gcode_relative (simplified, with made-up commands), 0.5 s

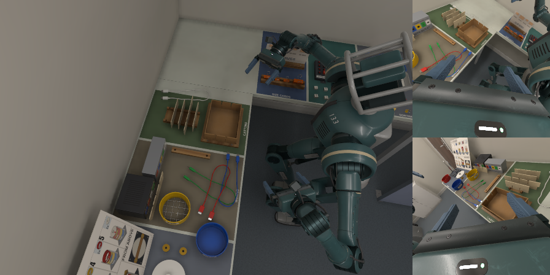R 431 -126 294, 45 79 -42, 78 -57 -24, 110. L 284 348 319, 36 -75 -55, -87 -48 8, 110. Base. Camera 493 763 1221, 8 -49 -87, -97 -23 4

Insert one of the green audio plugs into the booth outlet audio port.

M100 (base) 62.4 73.9 1.6
